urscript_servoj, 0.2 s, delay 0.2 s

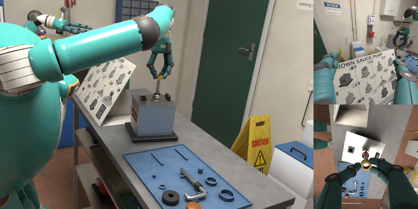R joints 114 28 -76 63 -75 96 -134, 513 15 259, 2 0 -100, 97 25 2, 18, tips 0 -19 145, 12 15 146, -12 17 146. L joints -9 46 73 134 -75 73 -102, 302 428 350, 90 -39 -17, -40 -92 -1, 126, tips 0 75 145, 12 -74 147, -12 -74 147. Torso joints 483. Base. Camera 36 -1004 559, 40 85 -35, 92 -39 10
servoj([1.9829, 0.4917, -1.3337, 1.1034, -1.3067, 1.6810, -2.3447]) # right
rq_move(218) # right
set_thumb([0.000, -0.019, 0.145]) # right
set_index([0.012, 0.015, 0.146]) # right
set_middle([-0.012, 0.017, 0.146]) # right
servoj([-0.1547, 0.7997, 1.2658, 2.3369, -1.3164, 1.2777, -1.7837]) # left
rq_move(0) # left
set_thumb([0.000, 0.075, 0.145]) # left
set_index([0.012, -0.074, 0.147]) # left
set_middle([-0.012, -0.074, 0.147]) # left
set_torso([0.483])
set_base([0.000, 0.000, 0.0000])

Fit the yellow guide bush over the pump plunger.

servoj([1.9750, 0.4955, -1.3355, 1.1167, -1.3116, 1.6709, -2.3365]) # right
rq_move(249) # right
set_thumb([0.000, -0.008, 0.141]) # right
set_index([0.012, 0.009, 0.144]) # right
set_middle([-0.012, 0.009, 0.144]) # right
set_base([0.000, 0.000, -0.0001])
